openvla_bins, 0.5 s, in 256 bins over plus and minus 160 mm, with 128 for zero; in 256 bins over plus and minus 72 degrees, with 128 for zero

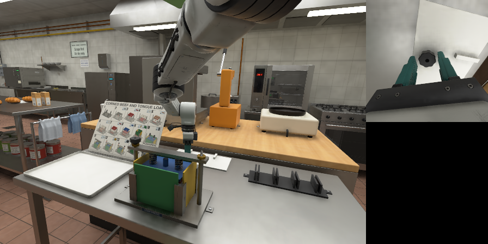R 22 162 941, -2 98 22, 0 -22 98, 46. Base. Camera 400, 3 -97 -22

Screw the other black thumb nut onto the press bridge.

128 134 130 128 127 128 12 128 128 128
